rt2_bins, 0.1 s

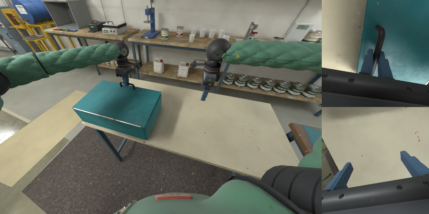R 557 -342 242, 1 0 -100, 90 -44 0, 106. L 803 74 182, -11 6 -99, -86 49 13, 12. Base. Head -12 46. Camera 136 -19 622, 68 -14 -72, -21 -98 0

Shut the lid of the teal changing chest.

0 128 128 128 128 128 128 9 128 128 127 128 129 128 236 128 128 128 128 128
